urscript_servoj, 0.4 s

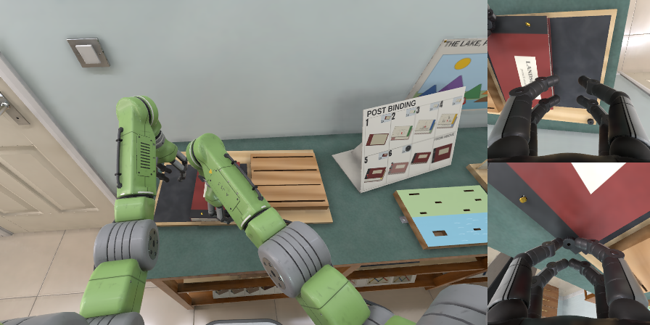R joints -34 6 73 18 120 143 -160, 449 35 59, -17 -19 -97, 74 -67 0, 16, tips 19 -15 147, 18 17 147, -18 6 144, -18 -8 144. L joints 6 9 58 48 123 153 21, 567 215 114, 0 -12 -99, 3 99 -12, 27, tips 18 22 146, 18 -21 147, -18 -21 147, -18 21 147. Torso joints 687. Base. Camera 110 0 728, 63 -2 -78, -2 -100 0
servoj([-0.5974, 0.0962, 1.2714, 0.3095, 2.1000, 2.4939, -2.8001]) # right
rq_move(222) # right
set_thumb([0.019, -0.015, 0.147]) # right
set_index([0.018, 0.017, 0.147]) # right
set_middle([-0.018, 0.006, 0.144]) # right
set_ring([-0.018, -0.008, 0.144]) # right
servoj([0.0984, 0.1561, 1.0042, 0.8314, 2.1541, 2.6699, 0.3714]) # left
rq_move(200) # left
set_thumb([0.018, 0.022, 0.146]) # left
set_index([0.018, -0.021, 0.147]) # left
set_middle([-0.018, -0.021, 0.147]) # left
set_ring([-0.018, 0.021, 0.147]) # left
set_torso([0.687])
set_base([0.000, 0.000, 0.0000])

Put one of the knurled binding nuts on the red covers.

servoj([-0.5983, 0.0946, 1.2702, 0.3093, 2.1019, 2.4862, -2.8095]) # right
rq_move(219) # right
set_thumb([0.019, -0.016, 0.146]) # right
set_index([0.018, 0.018, 0.147]) # right
set_middle([-0.018, 0.008, 0.143]) # right
set_ring([-0.018, -0.009, 0.143]) # right
servoj([0.0984, 0.1575, 1.0031, 0.8306, 2.1543, 2.6695, 0.3718]) # left
rq_move(199) # left
set_index([0.018, -0.022, 0.147]) # left
set_middle([-0.018, -0.022, 0.147]) # left
set_ring([-0.018, 0.022, 0.147]) # left
